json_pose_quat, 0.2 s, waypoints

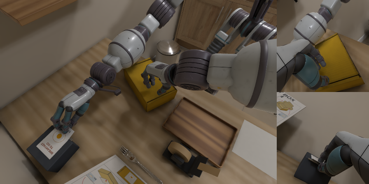R 1041 77 869, 69 33 -65, 59 27 76, 1, tips 22 45 154, 30 66 156, 6 67 155. L 667 108 896, 4 -3 -100, -13 99 -3, 30, tips 21 -32 153, 30 -83 154, 6 -83 154. Base. Camera 901 369 1381, -28 -48 -84, -86 50 0
{"right": {"position": [1.041, 0.077, 0.869], "rotation": [0.221, 0.488, 0.765, 0.356], "gripper": 0.001, "thumb": [0.022, 0.045, 0.154], "index": [0.030, 0.066, 0.156], "middle": [0.006, 0.067, 0.155]}, "left": {"position": [0.667, 0.108, 0.896], "rotation": [0.020, -0.066, 0.998, -0.016], "gripper": 0.030, "thumb": [0.021, -0.032, 0.153], "index": [0.030, -0.083, 0.154], "middle": [0.006, -0.083, 0.154]}, "base": [0.000, 0.000, 0.000]}

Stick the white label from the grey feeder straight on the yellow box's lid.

{"right": {"position": [1.042, 0.077, 0.867], "rotation": [0.219, 0.490, 0.767, 0.352], "gripper": 0.000, "thumb": [0.022, 0.055, 0.150], "index": [0.030, 0.059, 0.152], "middle": [0.006, 0.064, 0.153]}, "left": {"gripper": 0.031, "index": [0.030, -0.083, 0.155], "middle": [0.006, -0.084, 0.155]}}
